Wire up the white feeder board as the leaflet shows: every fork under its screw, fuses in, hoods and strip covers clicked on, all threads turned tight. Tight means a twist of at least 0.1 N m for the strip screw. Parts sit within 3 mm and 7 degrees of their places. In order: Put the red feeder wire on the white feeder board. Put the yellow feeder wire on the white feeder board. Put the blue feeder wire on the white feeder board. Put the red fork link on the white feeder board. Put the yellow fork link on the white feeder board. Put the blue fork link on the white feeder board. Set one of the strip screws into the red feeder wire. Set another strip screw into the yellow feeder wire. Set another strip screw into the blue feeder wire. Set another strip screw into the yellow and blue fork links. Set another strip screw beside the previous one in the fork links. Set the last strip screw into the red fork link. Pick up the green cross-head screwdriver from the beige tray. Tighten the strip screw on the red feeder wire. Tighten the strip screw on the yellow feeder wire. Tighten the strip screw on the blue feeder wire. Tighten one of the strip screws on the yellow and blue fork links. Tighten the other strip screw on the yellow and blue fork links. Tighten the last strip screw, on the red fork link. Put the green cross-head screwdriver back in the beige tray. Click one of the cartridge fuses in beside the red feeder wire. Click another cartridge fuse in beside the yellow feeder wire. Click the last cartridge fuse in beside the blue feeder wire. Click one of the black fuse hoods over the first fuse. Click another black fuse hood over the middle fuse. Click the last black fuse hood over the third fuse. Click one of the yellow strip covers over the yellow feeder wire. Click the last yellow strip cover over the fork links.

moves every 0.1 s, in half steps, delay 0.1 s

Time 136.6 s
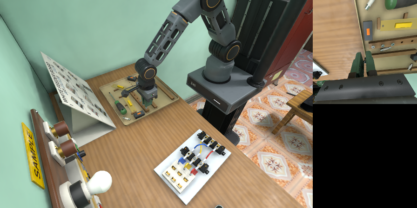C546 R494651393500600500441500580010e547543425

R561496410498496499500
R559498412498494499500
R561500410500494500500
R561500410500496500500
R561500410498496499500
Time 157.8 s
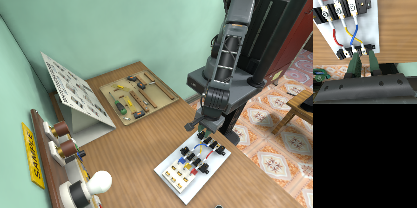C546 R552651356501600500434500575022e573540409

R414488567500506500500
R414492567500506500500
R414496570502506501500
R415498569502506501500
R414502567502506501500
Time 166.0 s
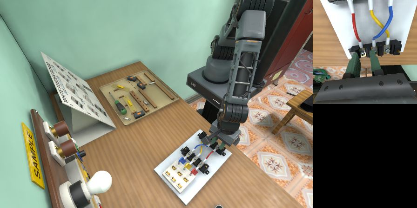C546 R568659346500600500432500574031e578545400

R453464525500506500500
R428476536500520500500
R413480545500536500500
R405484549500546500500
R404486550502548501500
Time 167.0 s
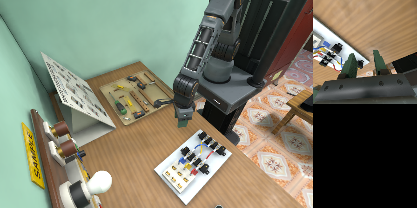C546 R527648367501600499489501599042e564539416

R401500551502550501500
R401502551502550501500
R401504551502550501500
R404506550500550500500
R404508550500548500500
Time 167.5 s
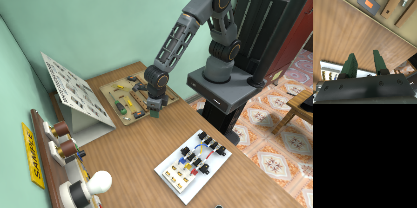C546 R501649380501600500533500594042e552542420

R404510550502548501500
R402514549502550501500
R402518549500550500500
R405522549499548502500
R409530547500540503500
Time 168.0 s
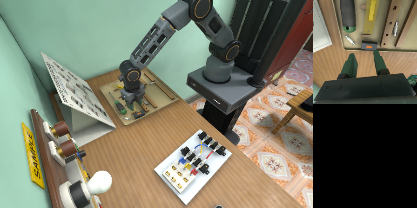C546 R475652393501600500571499570042e538551423

R417536543502530501500
R441542531502516501500
R467540517
R488524506
hold
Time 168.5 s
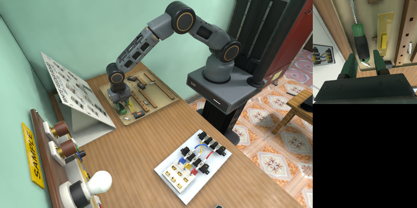C546 R460662401501600500583499556042e525563426

hold
hold
R500518497498502499497
R498536496
R498544499
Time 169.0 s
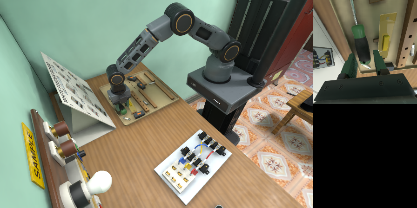C546 R460664401501600500583500555040e525564426

R500538500
R500522500
hold
hold
R502500501499500502462
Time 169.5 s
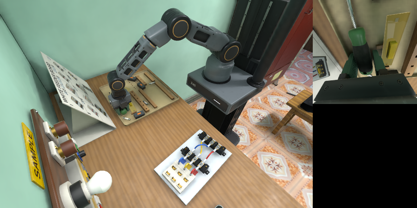C546 R459671401501600500583500555039e522569425

hold
R500500500500500500500
hold
hold
hold
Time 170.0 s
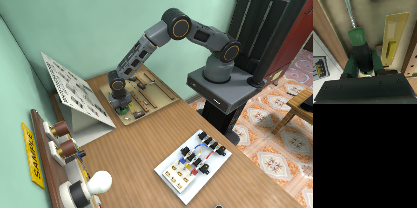C546 R460671401500600499583500555033e522569425

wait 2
R500474500
R502446501500498500500
R506418502497490498500
R513408502492482494500
R520404503488468489500
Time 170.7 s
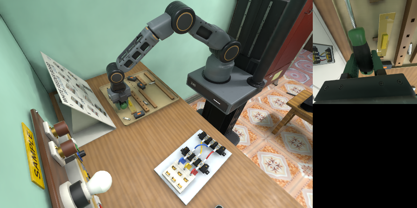C546 R460659401501600497581500559033e525563426

R529410505485456484500
R535416507483448479500
R541418509484448478500
R552422512485448476500
R559428515488448476500
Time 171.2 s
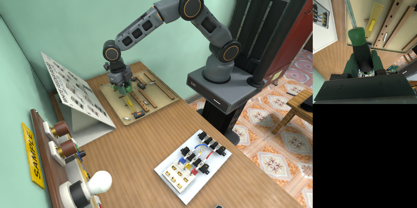C546 R469636403520597488550500587033e532553431

R568438519489448474500
R577448524493448472500
R585462527496446472500
R589474528499446472500
R588490529501448473500
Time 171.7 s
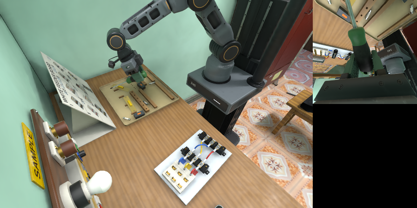C546 R489622409546589497505500600033e540546434

R590502531503448472500
R587516531506448472500
R583528530508448473500
R577544528511448476500
R568554526511454478500
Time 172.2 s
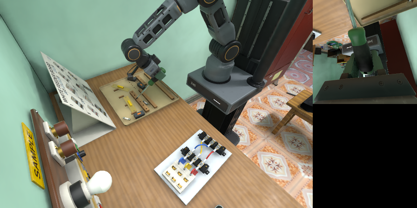C546 R511626417560575526459501591033e546541432

R548558519508472486500
R526552509
R510532503500498500500
R504512501
hold
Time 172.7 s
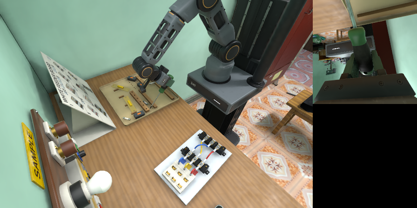C546 R520637420560569541444500583033e544544427

hold
R495508496500500500508
R491514496499500502500
R486508492496500505500
R483494489492500511500
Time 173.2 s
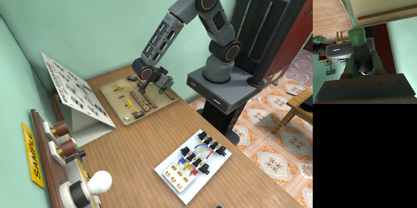C546 R519639420560569540444500583033e543545427

R475484483487500520500
R470478480482500527500
R465478476480500530500
R463478477479500531500
R461480475479500531508
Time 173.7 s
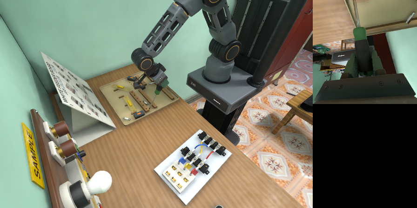C546 R511635415544585529444501583032e549540430

R459484474479500531500
R459486474480500533500
R458488473480500533500
R456490472477500533500
R458492473479500531500
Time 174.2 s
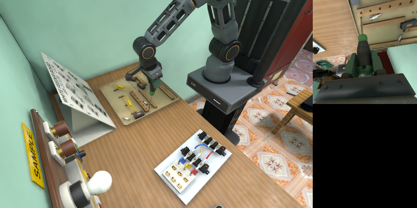C546 R501631408517598512444500583032e555536433

R467496477482502527500
R475498483487500520500
R486498492
R495498496496500505500
hold
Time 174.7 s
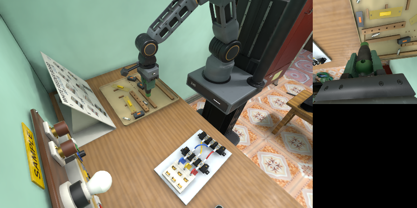C546 R494630403501600500444500583032e558535434

hold
R500500500500500500490
hold
hold
hold
hold
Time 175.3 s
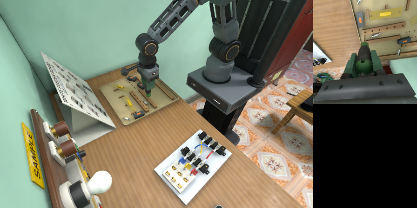C546 R494630403500600499444500583031e558534435

R500476500
R502452497500498500500
R513444480500492500500
R523452463500480500500
R530462450500456500500
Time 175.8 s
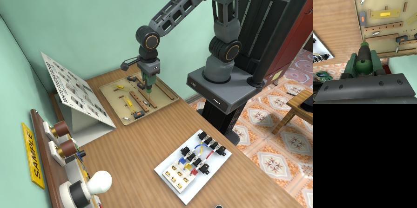C546 R496622400500600499441500580031e562533436

R536470447500434500500
R536478442500422500500
R538484441500418500500
R538488441500418500500
R539490442500420500500
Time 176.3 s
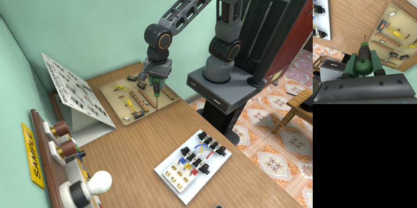C546 R505615386500600500404500529031e567532434

R540490440500420500500
R538492441498420499500
R538494441498418499500
R538496441500418500500
R539496439500418500500
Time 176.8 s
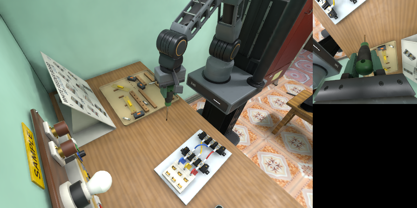C546 R516613370500600499410500456031e569532429

R539498439498420499500
R539500439498420499500
R538498441500418500500
R539498442500418500500
R539500442498420499500
